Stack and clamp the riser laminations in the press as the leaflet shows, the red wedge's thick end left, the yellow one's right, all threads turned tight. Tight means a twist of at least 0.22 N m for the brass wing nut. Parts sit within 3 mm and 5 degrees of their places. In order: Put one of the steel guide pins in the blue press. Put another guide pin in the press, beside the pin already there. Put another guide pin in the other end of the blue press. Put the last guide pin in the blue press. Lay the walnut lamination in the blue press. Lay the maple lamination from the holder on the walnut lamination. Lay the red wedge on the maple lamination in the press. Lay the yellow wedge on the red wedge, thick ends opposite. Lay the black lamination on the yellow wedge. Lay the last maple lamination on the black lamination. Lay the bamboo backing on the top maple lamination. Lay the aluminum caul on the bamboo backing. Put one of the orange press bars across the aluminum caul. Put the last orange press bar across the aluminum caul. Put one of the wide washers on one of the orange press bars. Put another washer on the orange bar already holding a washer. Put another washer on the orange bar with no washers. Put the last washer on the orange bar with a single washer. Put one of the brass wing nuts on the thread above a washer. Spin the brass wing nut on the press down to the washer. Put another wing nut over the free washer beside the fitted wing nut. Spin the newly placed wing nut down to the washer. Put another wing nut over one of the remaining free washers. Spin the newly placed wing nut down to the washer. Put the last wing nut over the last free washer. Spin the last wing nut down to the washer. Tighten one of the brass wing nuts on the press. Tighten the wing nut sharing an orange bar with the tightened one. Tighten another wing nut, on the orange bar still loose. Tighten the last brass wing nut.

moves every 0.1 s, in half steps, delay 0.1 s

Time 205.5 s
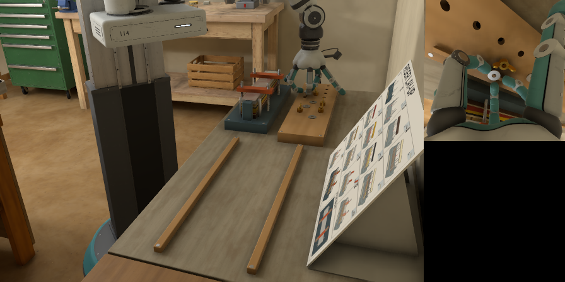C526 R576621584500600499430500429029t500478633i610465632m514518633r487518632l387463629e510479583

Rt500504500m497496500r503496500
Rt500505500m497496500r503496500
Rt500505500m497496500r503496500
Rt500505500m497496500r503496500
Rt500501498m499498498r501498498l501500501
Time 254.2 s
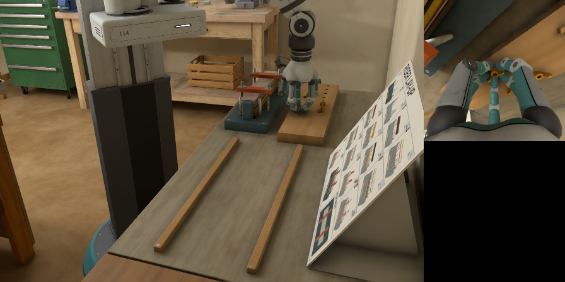C526 R561619546501600500593499464019t500482646i518494647m510514647r489514648l483494647e504473562

Rt500504500i500501499m499499499l506502499
Rt500504500i501501499l506503499
Rt500505500m500500499l506503499
Rt500505500l501501499
Rt500505500
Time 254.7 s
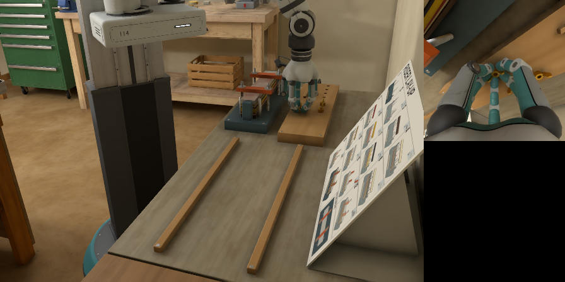C526 R561619546501600500593500464016t500487647i518494647m511515647r490515647l488495648e504473562

Rt500505500
Rt500503498i495502498m495494497r504495498l508503497
Rt500507495i490504495m492489493r507490494l513505493
Rt500510493i485505492m489485490r510486491l518506490
Ri489504494
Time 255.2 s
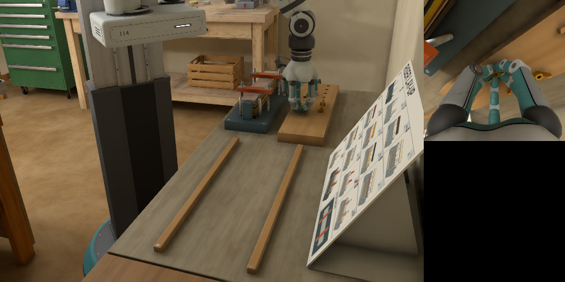C526 R561619546501600500593500464013t500490646i513495644m511514647r490513646l489496647e504473562

Ri492504495m488486490
Ri493504496
Rm488487490
R498496500i494504496
R498486500
R496472500
R494460502498498500500
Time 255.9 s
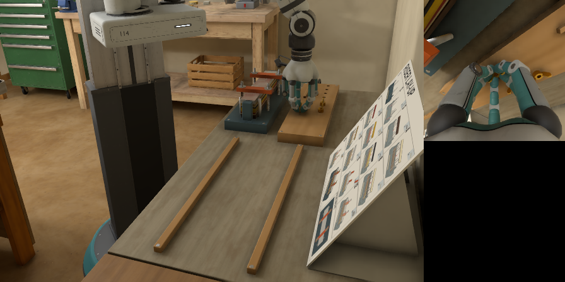C526 R561618546501600500593499464013t500490646i512495644m511514647r491513646l490497646e503473562

R492452504500496500500
R482448505500488500500
R468446505500476500500
R448436508500460502500t500510494i495505497l516506490
R432428512500450502500
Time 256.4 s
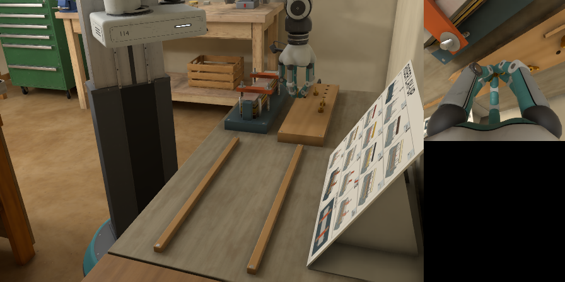C526 R556604547501600500597499478013t500490646i513495644m511514647r491513646l490497646e493459565

R428436514500446500500
R432452512500448500500
R442476510500456502500
R454496509500466502500
R474510505500480500500
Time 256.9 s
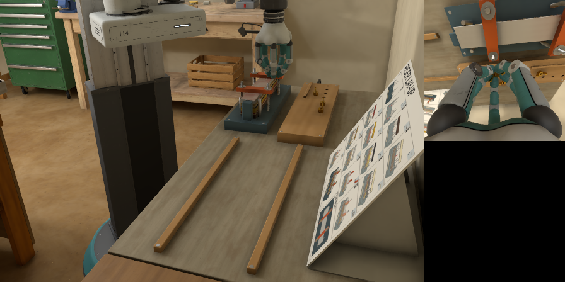C526 R539592550501600500597499523013t500490646i513496645m511514647r491513646l490497646e479448568

R490516502500494500500m487487490r510489491
R496512500
hold
Rt500508495i497504498m489489491r508490493l514505491
Rt500506496i500504499m491490493r506492494l512504492
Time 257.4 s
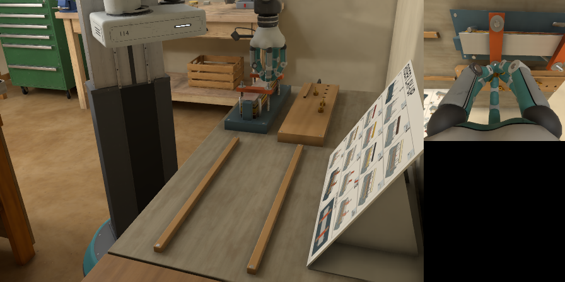C526 R537595550500600500596500529013t500490646i513496645m510515647r491513646l490497646e480449568

hold
Ri499504499m489488492l512505493
Rl511504494
Rl511503494
hold
